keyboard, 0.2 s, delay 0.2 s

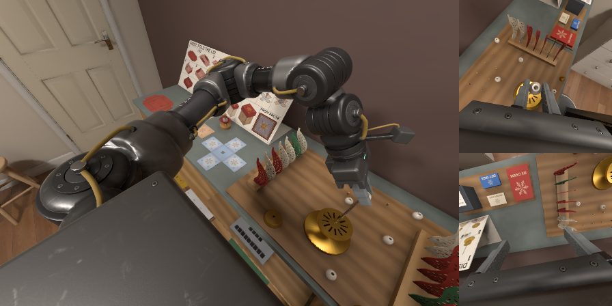R 638 245 -3, 0 100 0, -69 0 72, 110. L 307 352 206, 54 77 -35, -55 0 -83, 24. Base. Camera 593, 0 72 69, 100 0 0

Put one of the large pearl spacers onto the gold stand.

L> f41 x23
